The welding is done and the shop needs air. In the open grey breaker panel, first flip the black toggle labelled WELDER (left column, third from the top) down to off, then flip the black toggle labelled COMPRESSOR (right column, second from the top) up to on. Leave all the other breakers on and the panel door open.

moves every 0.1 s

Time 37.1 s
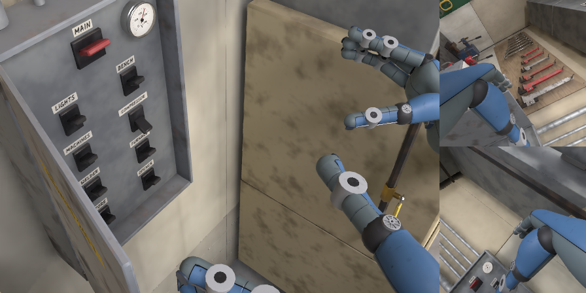C546 R562628422401488511514472595154t526483696i537667699m507668700r478668694e696592428 L515589317432488573573500568154t526517696i537333699m507332700r478331694e572506257

R500498498 L500499497
L503502500499501500500e505502508
L506507505498502499500e517501516
R501498498 L510516512496503498500e521504523
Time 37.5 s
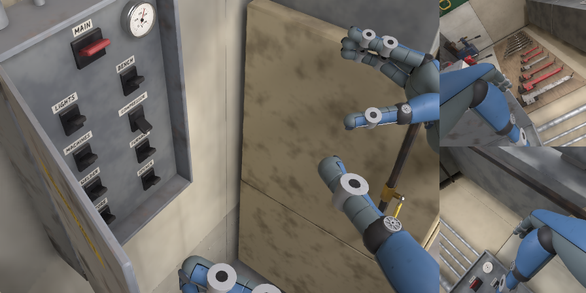C546 R562628422401488511514472595154t526483696i537667699m507668700r478668694e696592428 L515590317433489573574501567154t526517696i537333699m507332700r478331694e574506258

L512525519494504496500e516508524
L510534526491506495500
L505543532488508494500e486520518
L497548535487510493500e477524516
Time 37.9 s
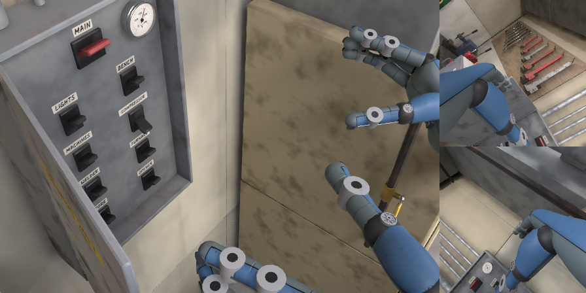C546 R563628422401488511514472595154t526483696i537667699m507668700r478668694e697592428 L519602327438500579578503562154t526517696i537333698m507332700r478331694e578509266

L489551537487511493500
L483552537488512493500
L479551537488512494500
L476551535488511494500
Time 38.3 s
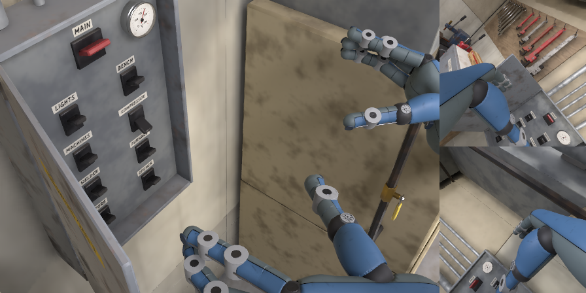C546 R562628422401488511514472595154t526483696i537667699m507668700r478668694e696592428 L513620341449513585586505551154t526517696i537333698m507332700r478331694e570518271

L474550534488511495500
R501498498 L472550533489511495500
L471551533489511496500
L471551533490511496500e478533512
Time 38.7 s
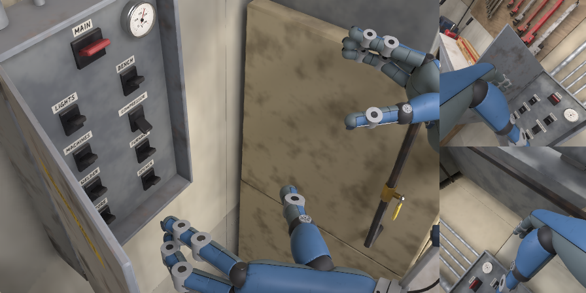C546 R563628422401488511514472595154t526483696i537667699m507668700r478668694e697592428 L507635352460523589591506540154t526517696i537333698m507332700r478331694e562527274

L471552533490511497500
L473552533490511497500
L474553532490510498500
L475553532491510499500
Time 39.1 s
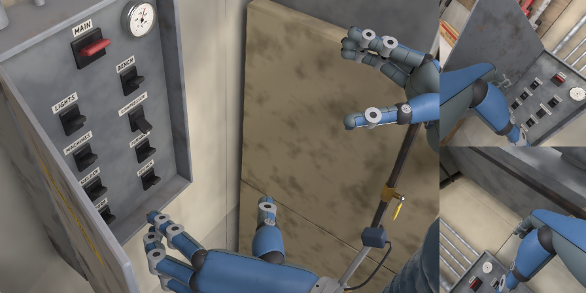C546 R562628422401488511514472595154t526483696i537667699m507668700r478668694e696592428 L497655365474534590597507525154t526517696i537333698m507332700r478331694e555538278

L475553532491510500500
L476552531492510500500e483550514
L476550529493510501500e485551514
L477545525493508501500
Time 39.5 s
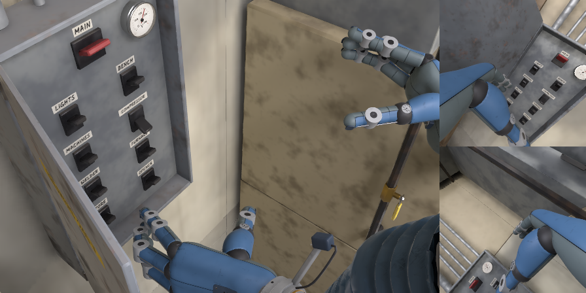C546 R562628422401488511514472595154t526483696i537667699m507668700r478668694e697592428 L490673376486540590599509512154t526517696i537333698m507332700r478331694e549553282

L479537521494507502500
L483528515495504502500
L487519509497502502500
L492511504498501501500
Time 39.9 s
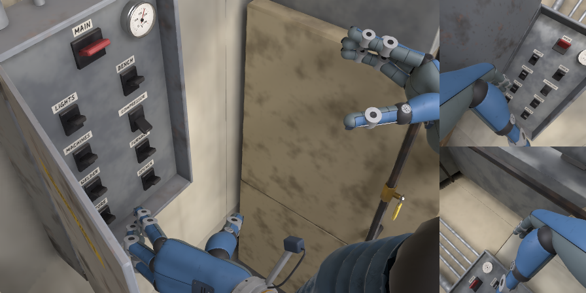C546 R562628422401488511514472595154t526483696i537667699m507668700r478668694e697592428 L485682382491544589599511505154t526517696i537333698m507332700r478331694e546564283

hold
hold
hold
L500498498
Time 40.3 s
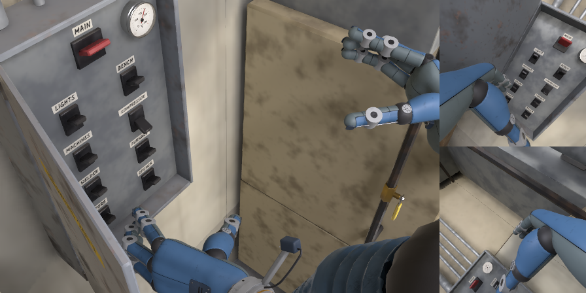C546 R563628422401488511514472595154t526483696i537667699m507668700r478668694e697592428 L484684383491545589599511504154t526517696i537333698m507332700r478331694e545565283

hold
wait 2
L500497497
L500496496
hold
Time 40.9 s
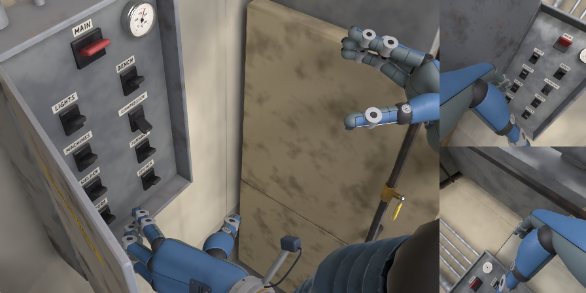C546 R562628422401488511514472595154t526483696i537667699m507668700r478668694e697592428 L484684382491545589599511505154t526517696i537333698m507332700r478331694e545565284

hold
hold
hold
Lt514492503i501494498m500498500
Lt563454500i502482492m500481497r499493498
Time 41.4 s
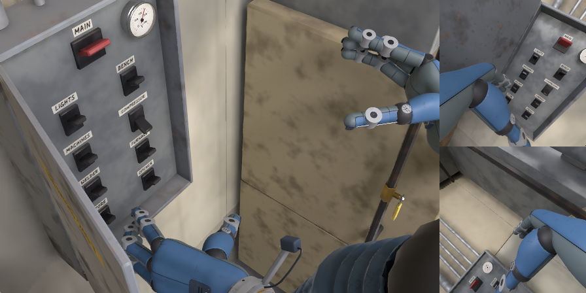C546 R562628422401488511514472595154t526483696i537667699m507668700r478668694e697592428 L484683382491545589599511505154t527517696i537333698m507332700r478331694e545564283

Lt593406476i506459476m500457489r497472490
Lt574371444i508451465m501445478r495462483
Lt506368426i507457465m501454474r493453469
Lt472413448i504476477m501469476r495472479
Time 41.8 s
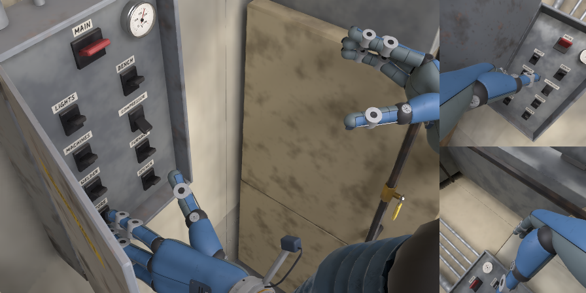C546 R562628422401488511514472595154t526483696i537667699m507668700r478668694e697592428 L484683382490545589599511505074t627378645i545284669m508272678r473289674e545565283

Lt477464477i502488487m500484485r497486488
Lt487492498i501500499m500498498
Lt493507512i503507507m500555533r501523517
Lt483518522i504527521m501642521r506597530
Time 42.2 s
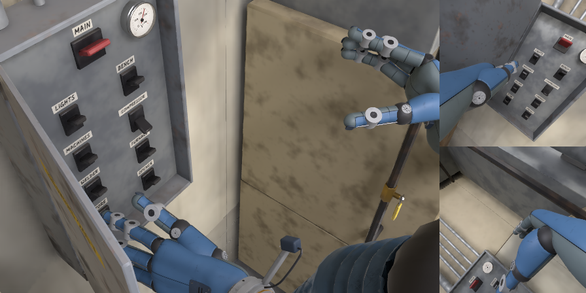C546 R562628422401488511514472595154t526483696i537667699m507668700r478668694e697592428 L484683382491545589599511505038t597342626i547282667m508273678r470281668e545564283

Lt472528524i504532521m501665450r511653482
Lt466523515i502531517m501607405r510628417
Lt474516509i500519508r507559413
Lt489507500i500509504
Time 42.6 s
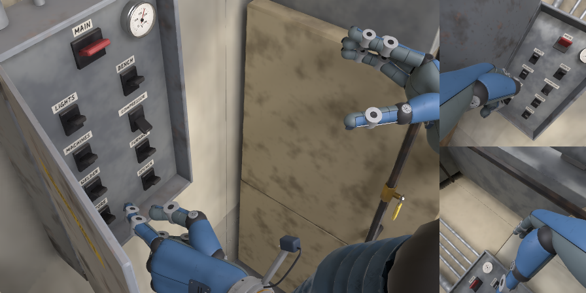C546 R562628422401488511514472595154t526483696i537667699m507668700r478668694e697592428 L484683382491545589599511504000t560371651i550321692m509437611r482442611e545564283

Lt496505500m500499493r500500489
Lt499503500r499498492
L496501503t499503501m500499498
L491505510
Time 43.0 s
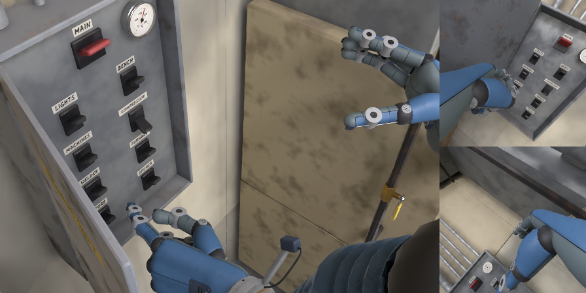C546 R562628422401488511514472595154t526483696i537667699m507668700r478668694e697592428 L484683382491545589599511505000t556375651i550324693m509436604r482440597e545565283

L484511519r500500499
L479518527500499500500
L473522533
L469524538
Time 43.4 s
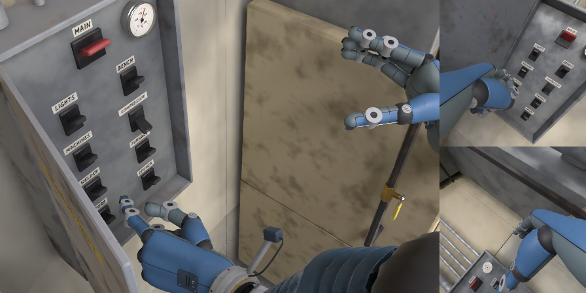C546 R562628422401488511514472595154t526483696i537667699m507668700r478668694e697592428 L478689391491545589599511504000t556376651i550324693m509435603r481440595e544574285

L467520536
L468514531
L471508525
L473505520
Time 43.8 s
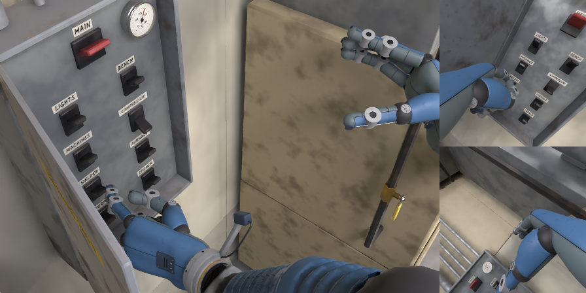C546 R562628422401488511514472595154t526483696i537667699m507668700r478668694e697592428 L467695403492544589599511504000t556376651i550324693m509435603r481440595e543588286

L478506515
L483510510
L489514505
L494518501
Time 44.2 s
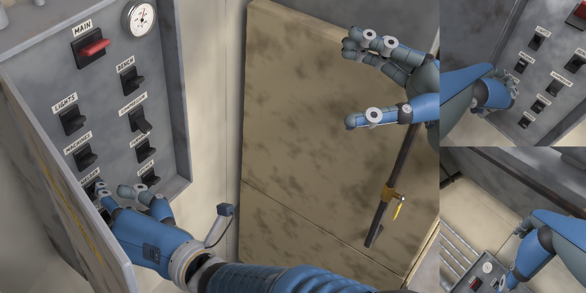C546 R562628422401488511514472595154t526483696i537667699m507668700r478668694e697592428 L461698408492545589599511504000t556376651i550324693m509435603r481440595e543598286

L497519499
L500520497
L501521496i498501500
L501519496
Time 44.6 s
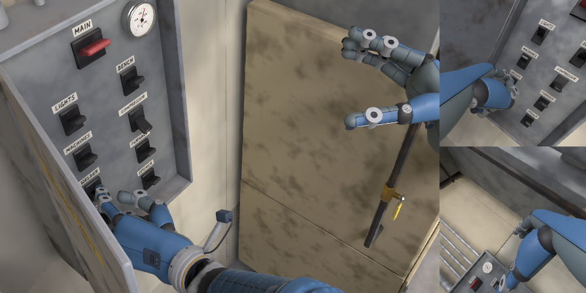C546 R562628422401488511514472595154t526483696i537667699m507668700r478668694e697592428 L460703409491545589599512505000t556376651i551324693m509435603r481440595e544606286

L502514495i498501500
L504508493
L510506489e505506503
L517501484i495502501e503492505
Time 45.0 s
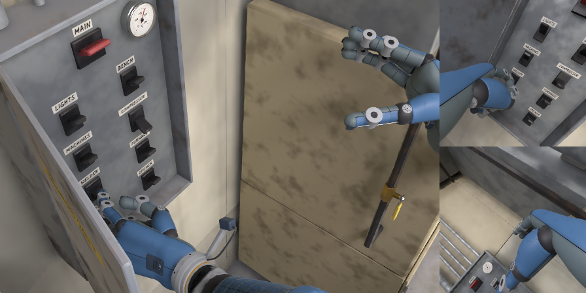C546 R563628422401488511514472595154t526483696i537667699m507668700r478668694e697592428 L460707408489544589599513505000t556376651i553323693m509435603r481440595e545609286

L526497484500500498500e503485506
L534493488501501498500i496502501
L540487499501503500500i500500501
L545484511502504500500i502499500
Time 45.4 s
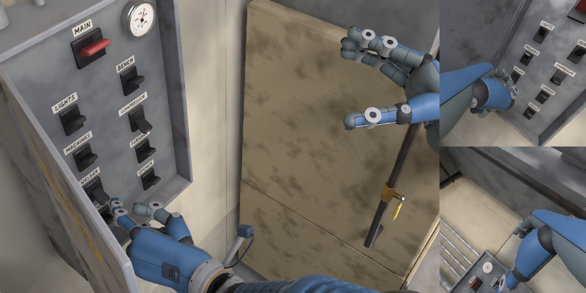C546 R562628422401488511514472595154t526483696i537667699m507668700r478668694e697592428 L470706404489544589599513506000t556376651i548325694m509435603r481440595e546600289

L546481524502505501500
L544479533503505501500e513501509
L539479537502505501500e510507508
L534478538502505501500e506511505
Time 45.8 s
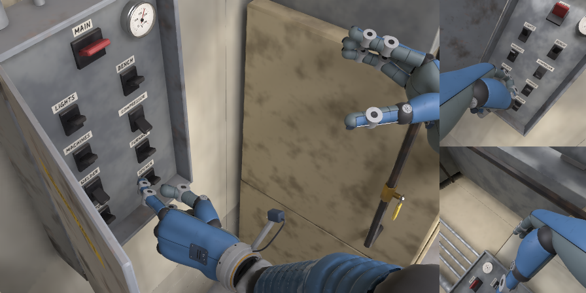C546 R563628422401488511514472595154t526483696i537667699m507668700r478668694e697592428 L482702411492542590599514502000t556376651i550324694m509435603r481440595e550596292

L528480534502504501500e502514501
L524482529502504501500e502516501
L518486521
L513489515
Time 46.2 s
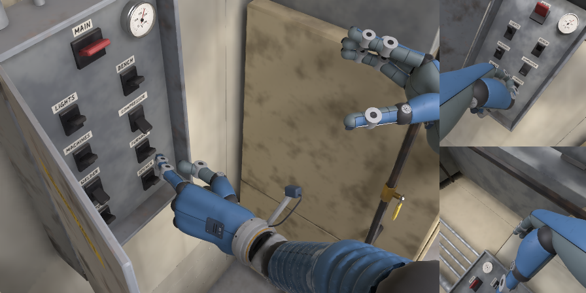C546 R562628422401488511514472595154t526483696i537667699m507668700r478668694e696592428 L492696424495541591599515499000t556376651i550324694m509435603r481440595e551597293

L508493508502502500500
L504496503
hold
hold
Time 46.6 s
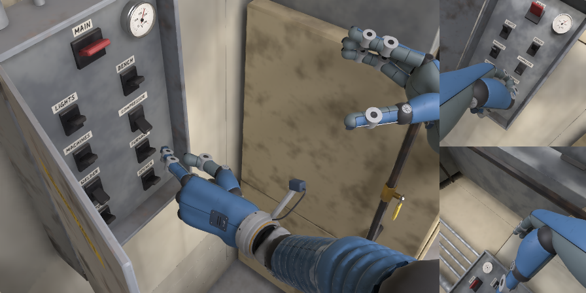C546 R562628422401488511514472595154t526483696i537667699m507668700r478668694e696592428 L494694427496540592599515497000t556376651i550324694m509435603r481440595e552598294

hold
hold
hold
L501497497
hold
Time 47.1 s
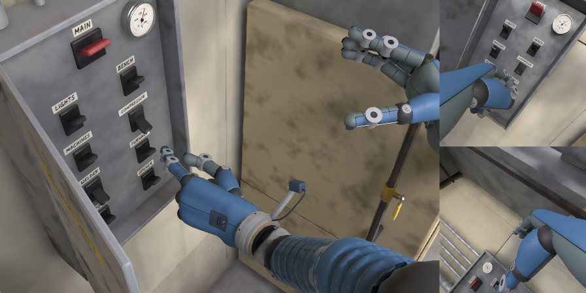C546 R562628422401488511514472595154t526483696i537667699m507668700r478668694e696592428 L494694427497539592599515497000t556376651i550324694m509435603r481440595e552598294

L501497497
hold
hold
L494499504
L487499510
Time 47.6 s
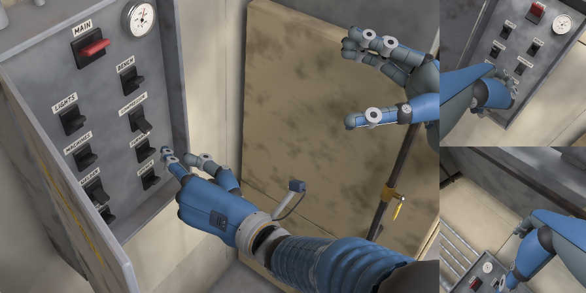C546 R562628422401488511514472595154t526483696i537667699m507668700r478668694e696592428 L494694427497539592599515497000t556376651i550324694m509435603r481440595e552598294

L479498516499500500500
L476495517
L477490515499500501500
L482485511
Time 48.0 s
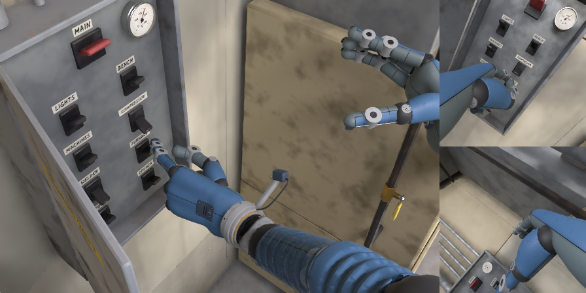C546 R562628422401488511514472595154t526483696i537667699m507668700r478668694e696592428 L487694433498540592599515496000t556376651i550324694m509435603r481440595e553605293

L488481505
L493477501
L497475499
L498474498
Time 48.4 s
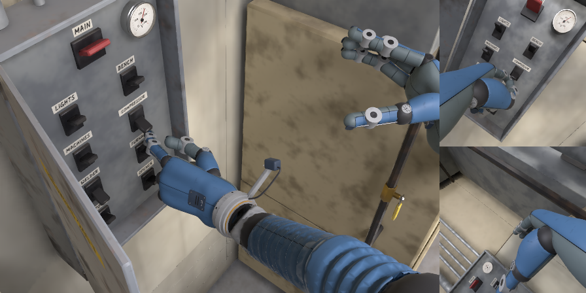C546 R562628422401488511514472595154t526483696i537667699m507668700r478668694e696592428 L484689435497540591599515496000t556376651i547327695m509435603r481440595e552603294

L498473499i503497498
L498476499i504496498
L502485496
L506491493i501499500
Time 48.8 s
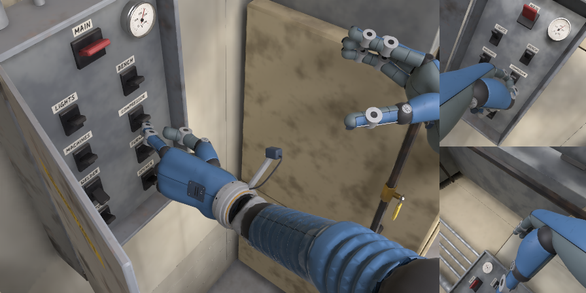C546 R562628422401488511514472595154t526483696i537667699m507668700r478668694e696592428 L484683435496541591599515497000t556376651i550325693m509435603r481440595e552596294

L511494489
L518497483
L528499475
L536499468
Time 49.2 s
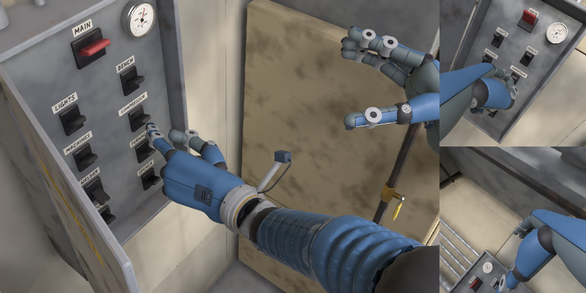C546 R562628422401488511514472595154t526483696i537667699m507668700r478668694e696592428 L487682432496540591599516497000t556376651i551324693m509435603r481440595e551590293

L542498462i499500500
L544497457
L542496458e487481487
L536495463
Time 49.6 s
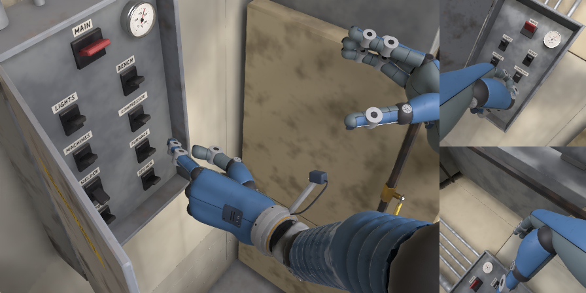C546 R563628422401488511514472595154t526483696i537667699m507668700r478668694e696592428 L501681418495541591599517498000t556376651i550324693m509435603r481440595e551578292

L528496472
L520496480
L512498488
L506498493501502499500
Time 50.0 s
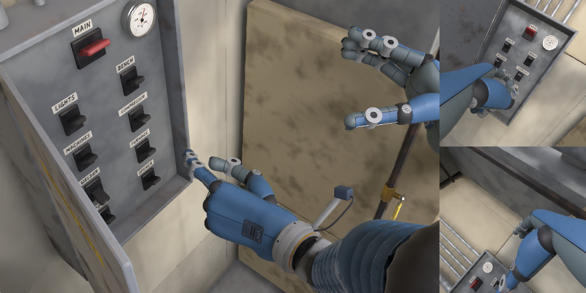C546 R562628422401488511514472595154t526483696i537667699m507668700r478668694e697592428 L509681411495541591599516498000t556376651i550324693m509435603r481440595e548574289

hold
hold
hold
hold
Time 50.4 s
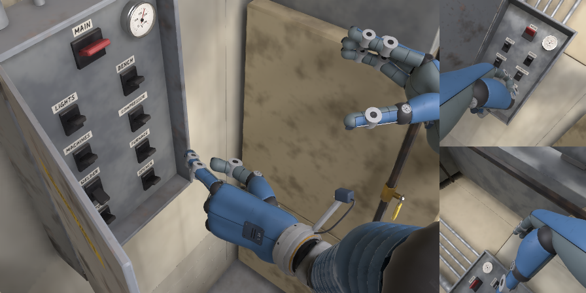C546 R562628422401488511514472595154t526483696i537667699m507668700r478668694e697592428 L509681411497540592599516497000t556376651i550324693m509435603r481440595e548574288

Lt499510512i498502501m500502506r500501501
Lt495540535i494504503m500498539r500505521
Lt485598549i490511506m499459582r498485570
Lt480611534i490509505m498408583r497425594
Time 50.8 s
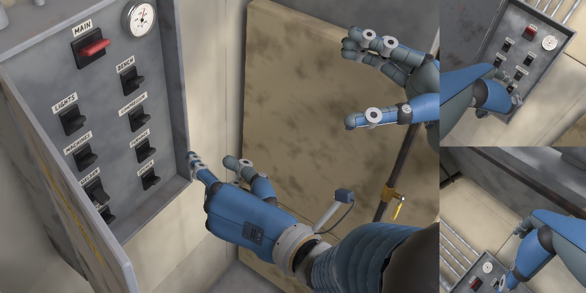C546 R562628422401488511514472595154t526483696i537667699m507668700r478668694e697592428 L509681411497540592599516496015t551421690i543328697m509431651r482445626e548574288

Lt480585510i494505502m498414549r497400571
Lt484547495r499418524
Lt491525494m500476499
Lm500484499r500482497
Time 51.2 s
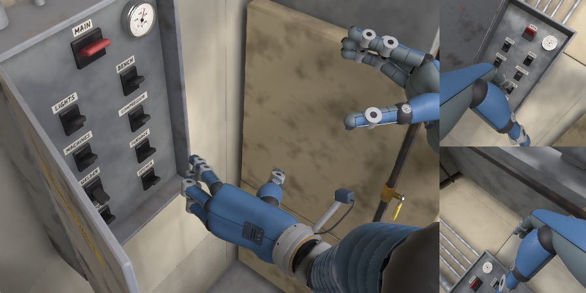C546 R562628422401488511514472595154t526483696i537667699m507668700r478668694e697592428 L509681411497540592599516496147t528512698i538335699m507343700r478342695e548574288

hold
Lr500493499
hold
hold
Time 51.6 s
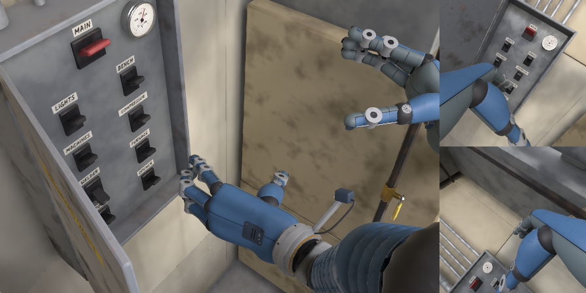C546 R562628422401488511514472595154t526483696i537667699m507668700r478668694e697592428 L509681411497540592599516497154t527518696i537335699m507332699r478332694e548574288

hold
hold
hold
hold
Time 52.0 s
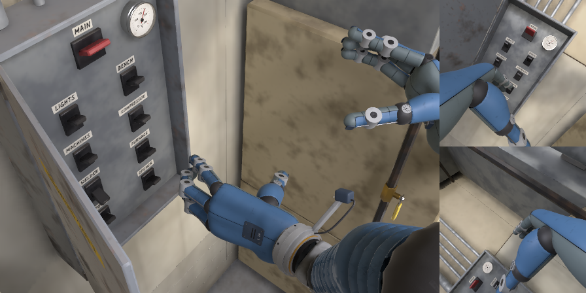C546 R562628422401488511514472595154t526483696i537667699m507668700r478668694e697592428 L509681411497540592599516497154t527518696i537335699m507332699r478331694e548574288

hold
hold
hold
hold
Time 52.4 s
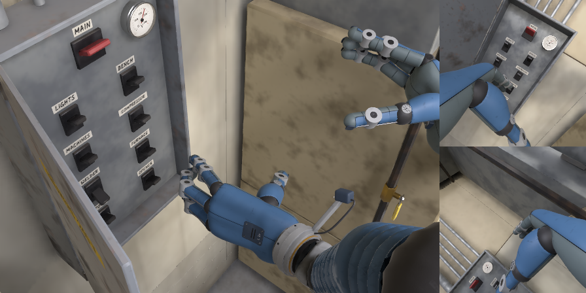C546 R562628422401488511514472595154t526483696i537667699m507668700r478668694e697592428 L509681411497540592599516497154t527518696i537335699m507332699r478331694e548574288

done
